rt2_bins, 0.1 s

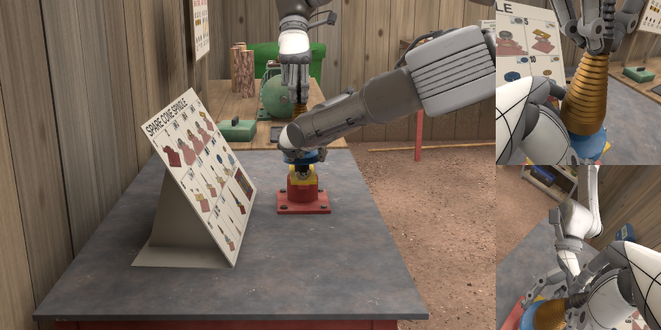R 618 -77 253, -1 -1 -100, 9 100 -1, 14, tips 16 32 134, 25 63 135, 3 62 134, -11 46 61. L 607 -75 123, -21 -69 -69, -93 35 -6, 42, tips 13 -14 133, 27 -96 135, 7 -49 67, -11 -47 60. Base. Camera 666 1177 474, 6 -96 -29, -100 -5 -3

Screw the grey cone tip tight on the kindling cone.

0 128 128 128 128 128 105 254 128 128 128 128 128 128 128 128 128 128 128 128 128 128 128 128 128 128 187 128 128 128 128 128 128 128 128 128 128 128 128 128 128 128
